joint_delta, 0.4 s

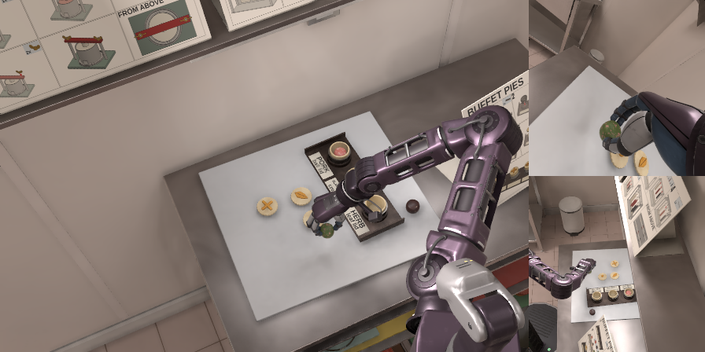R joints 54 119 -84 128 94 -22 -11, 284 -394 106, 0 0 -100, 96 28 0, 26, tips 13 19 105, 20 58 105, 5 59 105, -8 34 52, -18 34 47. Torso joints 685. Base. Camera 239 305 1374, 14 -55 -83, -99 -12 -9

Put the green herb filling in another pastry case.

R568632367451631533380486t500505499i500499500m500497499r500500500l501500500 B500500500
